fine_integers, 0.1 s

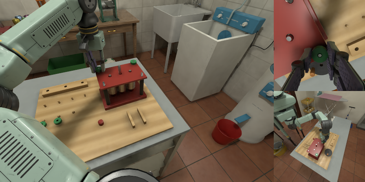R 730 72 170, 0 0 -100, 27 96 0, 27. Base. Head -10 45. Camera 236 -14 493, 70 -12 -70, -17 -99 0
73042,7190,16985,4226,31102,-28,2721,0,0,0,-1683,7809

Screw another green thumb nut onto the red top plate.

73042,7190,16885,4361,31084,-28,4241,-17,8,1,-1683,7809
